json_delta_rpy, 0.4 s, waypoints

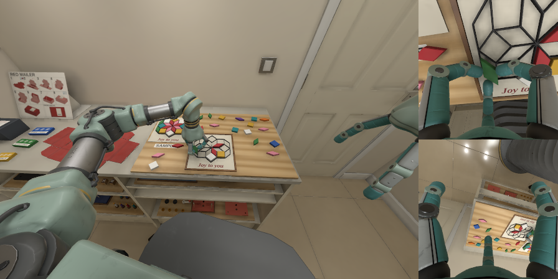R 361 -256 298, 0 0 -100, 0 100 0, 142, tips 0 -82 147, 71 41 147, -71 41 147. L 525 215 36, 0 0 -100, 58 -81 0, 23, tips 0 22 133, 16 -9 132, -15 -9 133. Base. Camera 106 22 525, 71 20 -68, 27 -96 0

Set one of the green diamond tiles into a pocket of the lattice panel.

{"right": {"position": {"x": -0.3, "y": 0.2, "z": 0.1}, "rotation": {"roll": -0.1, "pitch": 0.0, "yaw": 0.0}}, "left": {"position": {"x": 0.4, "y": 1.1, "z": -9.8}, "grip": 0.06, "thumb": {"thumb_x": 0.0, "thumb_y": -2.9, "thumb_z": -1.3}, "index": {"index_x": -1.1, "index_y": 2.6, "index_z": -1.5}, "middle": {"middle_x": 1.1, "middle_y": 2.7, "middle_z": -1.5}}}
